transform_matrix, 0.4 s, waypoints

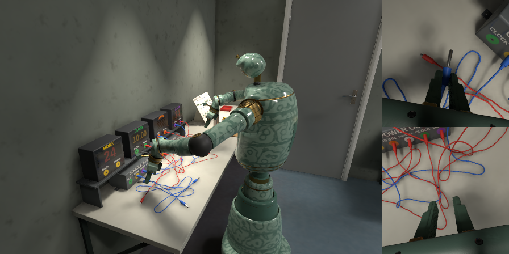R 411 -167 212, 41 0 -91, 1 -100 0, 26. L 519 453 101, 32 18 -93, 49 -87 0, 12. Base. Camera -93 1262 753, 38 -86 -34, -92 -40 -2
right matrix: 0.914 0.007 0.406 0.411 0.009 -1.000 -0.002 -0.167 0.406 0.005 -0.914 0.212; gripper: 0.026
left matrix: 0.810 0.490 0.323 0.519 0.455 -0.872 0.181 0.453 0.370 0.000 -0.929 0.101; gripper: 0.012
base: 0.000 0.000 0.000

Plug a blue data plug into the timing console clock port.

right matrix: 0.915 0.007 0.404 0.411 0.008 -1.000 -0.002 -0.167 0.404 0.005 -0.915 0.212
left matrix: 0.923 0.094 0.374 0.557 0.089 -0.996 0.030 0.428 0.375 0.006 -0.927 0.074; gripper: 0.000
base: 0.000 0.000 -0.001
